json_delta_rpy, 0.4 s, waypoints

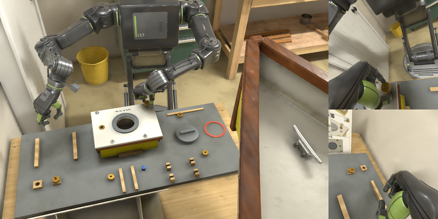R 588 -416 190, 0 0 -100, 66 -75 0, 10, tips 17 29 107, 17 65 108, 6 43 74, -10 40 66, -21 39 59. L 451 -44 133, 2 1 -100, 83 55 2, 15, tips 15 -26 124, 15 -68 126, 6 -45 63, -10 -43 56, -22 -41 51. Base. Camera 1475 -74 1095, -71 7 -70, 9 100 1

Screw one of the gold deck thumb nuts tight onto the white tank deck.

{"right": {"position": {"x": -0.4, "y": 0.2, "z": -0.7}, "thumb": {"thumb_x": -0.1, "thumb_y": 0.0, "thumb_z": 0.0}, "index": {"index_x": 1.1, "index_y": 0.2, "index_z": 0.2}, "middle": {"middle_x": 0.0, "middle_y": 0.1, "middle_z": 0.2}, "ring": {"ring_x": 0.0, "ring_y": 0.1, "ring_z": 0.0}, "little": {"little_x": 0.3, "little_y": 0.0, "little_z": -0.2}}, "left": {"position": {"x": -0.3, "y": 1.3, "z": -0.6}, "rotation": {"roll": -1.0, "pitch": 0.0, "yaw": 48.3}, "grip": 0.19, "thumb": {"thumb_x": 0.3, "thumb_y": 2.7, "thumb_z": 0.0}, "index": {"index_x": 0.0, "index_y": -2.4, "index_z": 0.1}, "middle": {"middle_x": 0.0, "middle_y": 1.4, "middle_z": 9.9}, "ring": {"ring_x": 0.0, "ring_y": 2.3, "ring_z": 7.4}, "little": {"little_x": 0.9, "little_y": 1.4, "little_z": 5.4}}, "base": {"forward": -0.1, "left": 0.1, "turn_left": 0.0}}
